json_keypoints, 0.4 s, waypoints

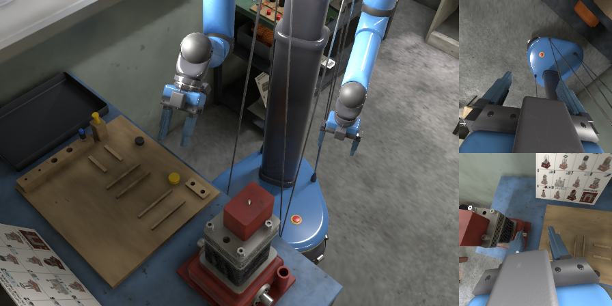R 520 -166 1155, 67 -2 -74, -4 -100 -1, 50. L 160 216 892, 0 0 -100, 0 -100 0, 94. Base. Camera 1188 216 2040, -59 -21 -78, -35 93 2
{"right": {"points": [438.9, -164.1, 1243.2, 521.0, -131.1, 1154.9, 518.4, -201.2, 1154.1]}, "left": {"points": [160.0, 216.6, 1011.5, 160.2, 159.2, 891.7, 160.4, 273.2, 891.3]}, "base": [0.0, 0.0, 0.000]}

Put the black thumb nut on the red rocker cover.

{"right": {"points": [382.5, -312.1, 1199.2, 456.0, -260.6, 1112.2, 469.8, -329.3, 1111.4]}, "left": {"points": [160.0, 216.5, 1011.5, 160.2, 159.3, 891.6, 160.4, 273.3, 891.4]}, "base": [-0.1, -0.1, 0.000]}
